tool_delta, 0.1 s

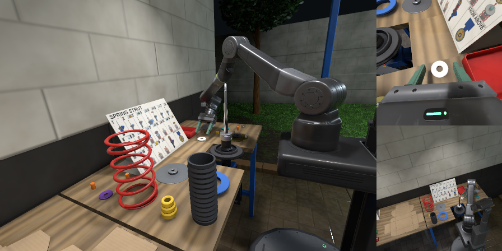R 58 369 1026, -43 71 -55, -79 0 61, 70. Base. Camera 418, -2 30 95, 100 8 0

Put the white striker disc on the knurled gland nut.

R491500522 B500500500
